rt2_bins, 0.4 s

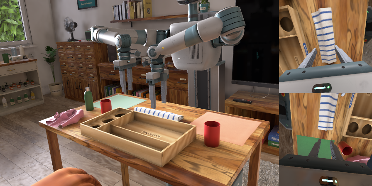R 551 -182 124, 0 1 -100, 100 0 0, 40. L 548 27 75, 0 0 -100, -100 0 0, 80. Base. Camera 1449 682 460, -73 -63 -28, -64 77 -6

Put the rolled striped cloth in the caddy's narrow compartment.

0 112 105 142 128 128 128 175 117 113 115 128 128 128 95 128 128 128
